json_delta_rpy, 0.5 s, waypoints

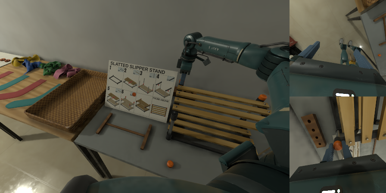R 517 -460 1021, 2 0 -100, -71 70 -1, 27. L 400 318 1144, 0 0 -100, 0 -100 0, 110. Base. Camera 105 -36 1406, 67 -32 -67, -43 -90 0

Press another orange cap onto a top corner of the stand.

{"right": {"position": {"x": 0.6, "y": 0.9, "z": -4.0}, "rotation": {"roll": 0.2, "pitch": 0.4, "yaw": 0.0}, "grip": 0.38}, "left": {"position": {"x": -0.2, "y": 0.1, "z": -0.2}}, "base": {"forward": -0.1, "left": -0.2, "turn_left": 0.0}}
